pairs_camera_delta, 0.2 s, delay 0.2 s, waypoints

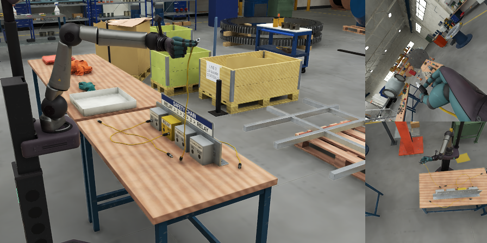R 43 -308 1517, 97 6 -25, -25 40 -88, 8, tips 15 30 124, 15 61 125, 6 45 63, -10 43 56, -22 41 51. Base. Camera 915, 0 -93 -37

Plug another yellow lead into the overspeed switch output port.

position x=-15 y=-24 z=-13 rotation rx=+0.4 ry=+1.5 rz=-2.8 grip=-8 thumb thumb_x=+2 thumb_y=+9 thumb_z=-2 index index_x=+2 index_y=-9 index_z=-2 middle middle_x=+0 middle_y=+0 middle_z=+0 ring ring_x=+0 ring_y=+0 ring_z=+0 little little_x=+1 little_y=-1 little_z=+1 | base forward=+0 left=+0 turn_left=+0.0
